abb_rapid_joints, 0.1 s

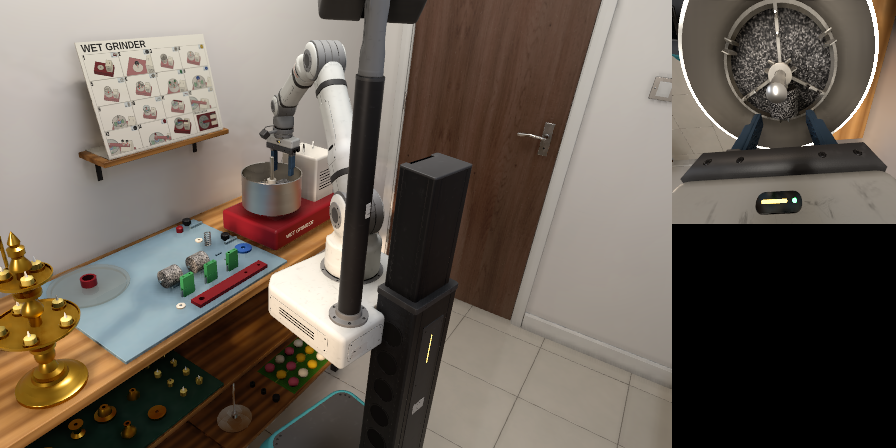R joints 20 32 95 0 52 -122, 589 -190 993, 0 0 -100, 98 20 0, 62. Torso joints 522. Base. Camera -656 809 1611, 62 -64 -46, -69 -72 6
MoveAbsJ [19.8,32.0,95.3,0.0,52.5,-121.5], vmax, fine, tool0;
g_MoveTo 62.1;
Set_torso [521.9];
Set_base [0.0,0.0,0.0];

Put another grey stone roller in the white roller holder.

MoveAbsJ [18.9,28.8,93.9,-0.2,57.5,-120.5], vmax, fine, tool0;
